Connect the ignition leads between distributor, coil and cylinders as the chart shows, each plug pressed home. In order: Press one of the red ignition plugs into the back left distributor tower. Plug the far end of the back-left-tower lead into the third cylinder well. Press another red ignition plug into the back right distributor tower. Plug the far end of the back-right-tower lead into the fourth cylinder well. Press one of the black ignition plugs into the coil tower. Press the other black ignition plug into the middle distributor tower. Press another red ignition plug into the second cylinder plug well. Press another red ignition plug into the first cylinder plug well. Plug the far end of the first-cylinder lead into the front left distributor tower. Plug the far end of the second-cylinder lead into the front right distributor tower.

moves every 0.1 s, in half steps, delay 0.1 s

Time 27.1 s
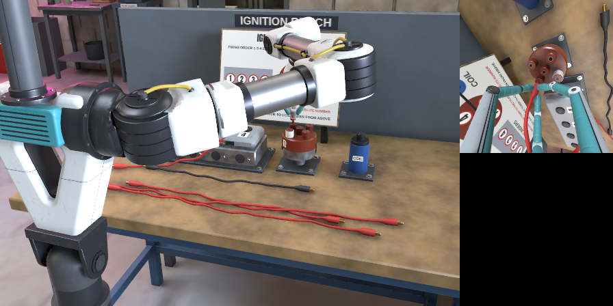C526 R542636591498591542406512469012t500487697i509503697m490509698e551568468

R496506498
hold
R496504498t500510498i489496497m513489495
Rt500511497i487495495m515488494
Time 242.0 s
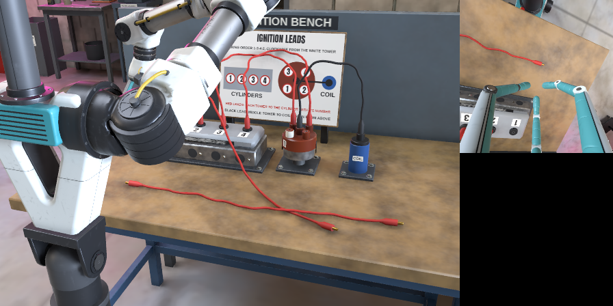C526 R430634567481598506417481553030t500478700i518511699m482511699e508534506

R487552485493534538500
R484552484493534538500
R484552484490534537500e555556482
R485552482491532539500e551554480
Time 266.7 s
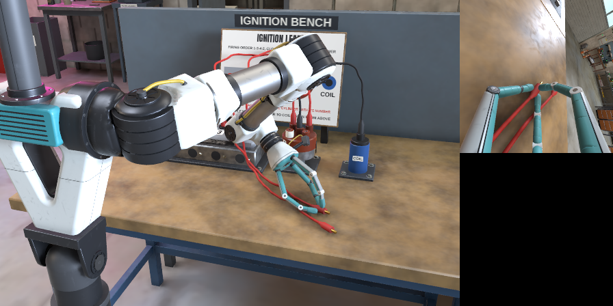C526 R551674517553559439453460421012t500487698i509505697m489510698e535571496

Rt500507498i491495497m510491496
Rt500513496i483490493m517487493
Rm517487493
Ri483491493
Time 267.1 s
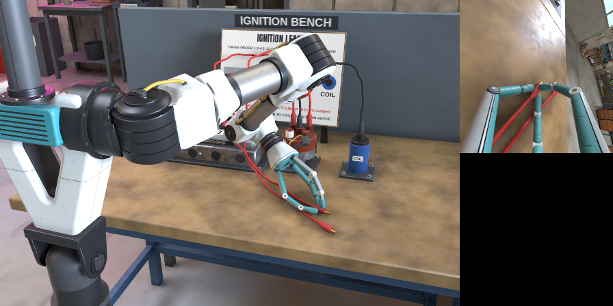C526 R551674517553559438453460421012t500488697i510505697m490510698e535571496

Rt500513496m516486493
Ri483491493
hold
hold
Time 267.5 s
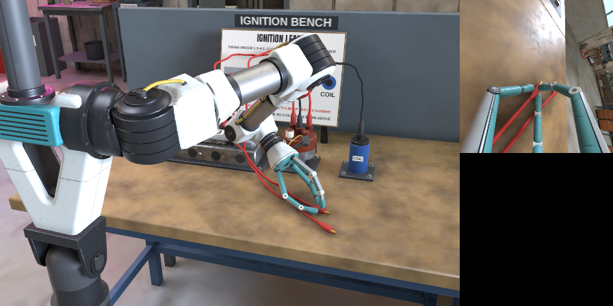C526 R551674517553559438453460422012t500488698i510505697m491510698e535571496

Rt500511496i485492494m514487493
Rt500504499i494497498m506492497
Rt500496501i503502501m496498500
Rt500493502i507505502m493500501
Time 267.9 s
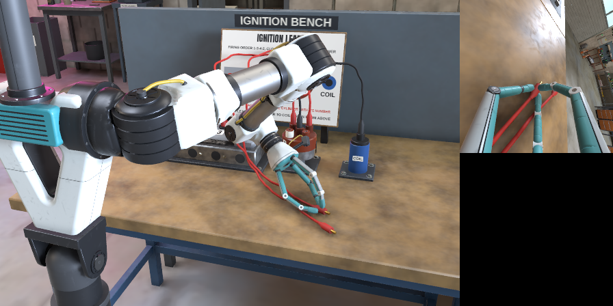C526 R551674517553559438453460422012t500488698i510505697m490510698e535571496

Rt500492502i508505502m492499501
Rt500491503m492498502
Rt500492503i500500501m494497502
Rt500498501i495497499m500496500
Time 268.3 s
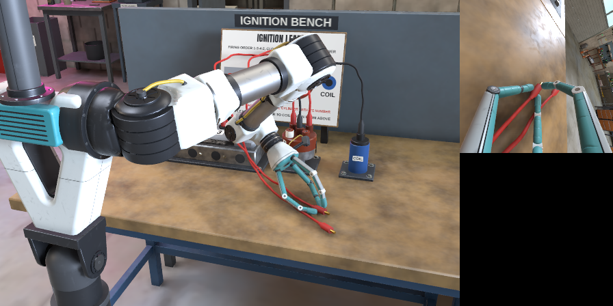C526 R551674517553559438453459422021t500487698i517510699m487511699e536571496

Rt500504499i489494496m507493497
Rt500506498i488493496m509492496
Rt500510497i487492495m514489494
Rt500512496i487492495m516487493
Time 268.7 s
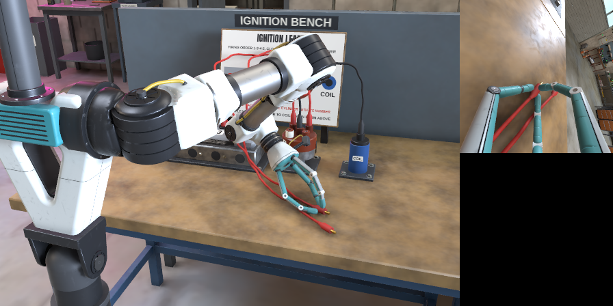C526 R551674517553559438453460421013t500488698i509506697m489510698e536571496

Rt500513496i485491494m517486493
Ri484491494
hold
Rm517486492
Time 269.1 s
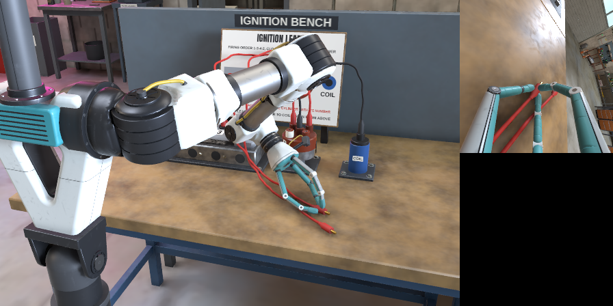C526 R551674517553559438453459422012t500488698i510505697m490510698e535571496

Rt500513495
hold
hold
hold
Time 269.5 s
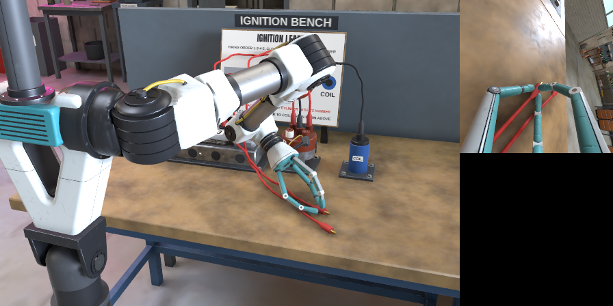C526 R551674517553559438453459422012t500489697i510505697m490510698e535571496

hold
R497488497
R497470497503502500500
R497444500506504500500
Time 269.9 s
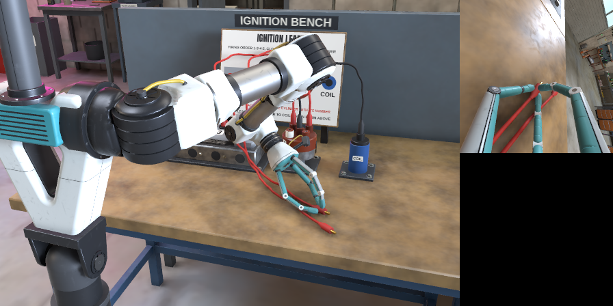C526 R551674517553559438453459422011t500489697i509505697m490510698e535571496

R495420504511506501500t500511497i489494495m514488494
R493410511520512502500t500508498i492496497m511489495
R492408515528518502500t500506499i496498499m507492497
R490414519534524503500t500508498i493497498m509492496e525444443
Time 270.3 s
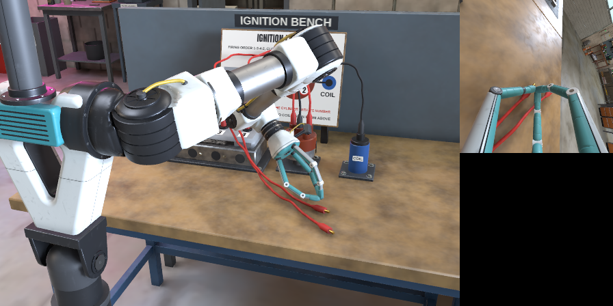C526 R551665518550562440451463421000t500493697i503501695m496505696e538564491

R491420521537526503500t500495503i505504504m495501503e524448441
R492442515529520504500t500499503i503502504m498500503
Rt500500502i501501503m499500502
Rt500504500i497499501m503498501
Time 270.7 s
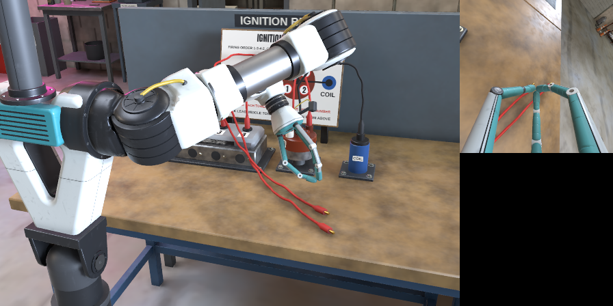C526 R549653521542574447442477422004t500490699i507503699m493504699e542555482

R496494501502502499500t500506500i496498500m504498500
Ri496498500m504498500
R497496500t500506498i493496497m507496497
Rt500506497i492495497m507495497
